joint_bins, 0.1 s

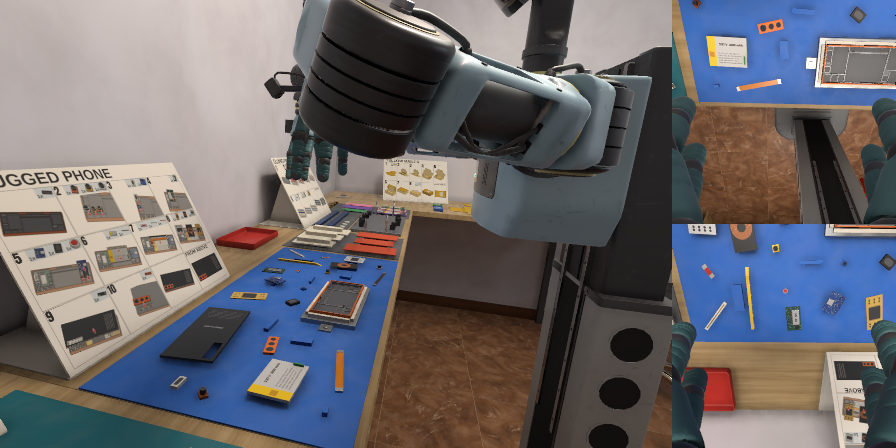R joints 87 35 -65 89 -93 113 143, 503 -165 256, 0 0 -100, 0 100 0, 112, tips 19 -66 131, 19 66 131, -19 66 131, -19 -66 131. L joints 90 47 -61 118 -75 115 -16, 376 167 290, 0 0 -100, 0 -100 0, 112, tips 19 66 131, 19 -66 131, -19 -66 131, -19 66 131. Torso joints 655. Base. Camera 238 708 326, 20 -96 -21, -97 -21 6

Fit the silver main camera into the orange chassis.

127 131 128 133 130 128 129 255 128 129 128 128 127 128 128 127 128 128 129 128 127 131 127 128 126 127 124 255 128 127 128 128 130 128 128 130 128 128 126 128 128 128 128 128
